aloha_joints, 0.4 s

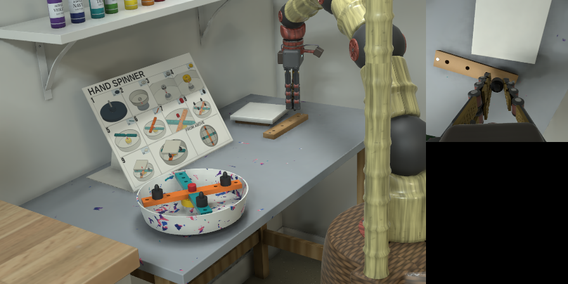R joints 33 37 19 56 0 66 -63, 668 -406 74, 4 -2 -100, 49 -87 4, 24. Torso joints 25. Base. Camera -615 1110 703, 70 -63 -35, -69 -72 -8
[0.573, 0.640, 0.336, 0.974, 0.007, 1.145, -1.094, 0.18, 0.025, 0.000, 0.000, 0.000]

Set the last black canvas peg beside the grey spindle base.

[0.490, 0.296, 0.487, 1.302, 0.039, 0.846, -1.305, 0.00, 0.025, 0.000, 0.000, 0.000]
